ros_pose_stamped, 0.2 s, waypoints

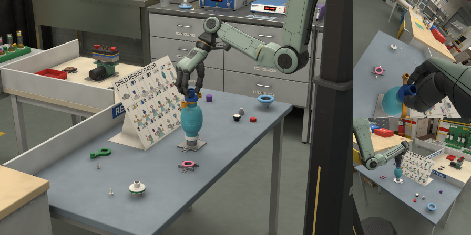R 443 179 237, 1 0 -100, 15 99 0, 29, tips 19 32 149, 31 80 150, 8 80 150, -13 48 79. Base. Camera -1031 1616 994, 68 -62 -39, -68 -73 -2
pose: {position: {x: 0.4425, y: 0.1787, z: 0.2366}, orientation: {x: 0.073, y: 0.997, z: 0.000, w: 0.004}}
gripper: {position: 0.0291}
thumb: {thumb_x: 0.0194, thumb_y: 0.0317, thumb_z: 0.1489}
index: {index_x: 0.0307, index_y: 0.0798, index_z: 0.1502}
middle: {middle_x: 0.0078, middle_y: 0.0800, middle_z: 0.1500}
ring: {ring_x: -0.0134, ring_y: 0.0479, ring_z: 0.0791}
base: {forward: 0.0000, left: 0.0000, turn_left: 0.000}

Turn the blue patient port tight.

pose: {position: {x: 0.4429, y: 0.1788, z: 0.2364}, orientation: {x: -0.114, y: 0.993, z: 0.000, w: 0.000}}
gripper: {position: 0.0276}
thumb: {thumb_x: 0.0193, thumb_y: 0.0330, thumb_z: 0.1488}
index: {index_x: 0.0307, index_y: 0.0786, index_z: 0.1502}
middle: {middle_x: 0.0077, middle_y: 0.0804, middle_z: 0.1495}
ring: {ring_x: -0.0134, ring_y: 0.0479, ring_z: 0.0792}
base: {forward: -0.0004, left: 0.0000, turn_left: 0.000}
